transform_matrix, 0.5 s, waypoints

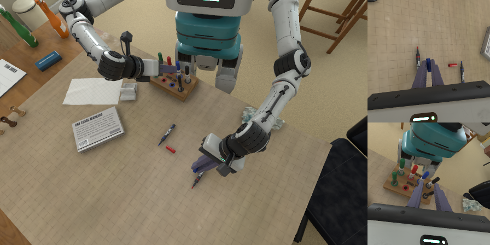R 352 -92 1031, -63 37 -69, 18 93 33, 32. L 671 82 928, 21 -48 -85, -26 -87 42, 13. Camera 815 112 1598, -41 -16 -90, -23 97 -7
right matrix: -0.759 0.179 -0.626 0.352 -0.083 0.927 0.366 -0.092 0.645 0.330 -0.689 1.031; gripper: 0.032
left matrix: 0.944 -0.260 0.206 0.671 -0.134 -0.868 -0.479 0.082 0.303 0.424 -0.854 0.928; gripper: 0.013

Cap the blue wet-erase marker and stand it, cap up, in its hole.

right matrix: -0.638 -0.568 -0.519 0.418 -0.757 0.586 0.289 -0.085 0.140 0.578 -0.804 1.043
left matrix: 0.991 -0.074 0.108 0.626 0.054 -0.525 -0.850 0.012 0.120 0.848 -0.516 0.942; gripper: 0.000
